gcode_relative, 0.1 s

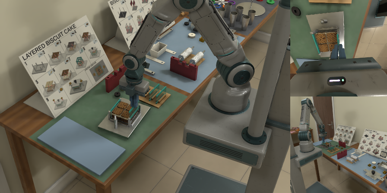R 413 138 904, 1 1 -100, -100 2 -1, 3. Base. Camera -145 1244 1982, 32 -70 -64, -91 -42 1

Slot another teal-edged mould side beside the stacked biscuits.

G91 G1 X-0.4 Y0.0 Z-6.1 A0.0 B0.0 C0.0 S0.0
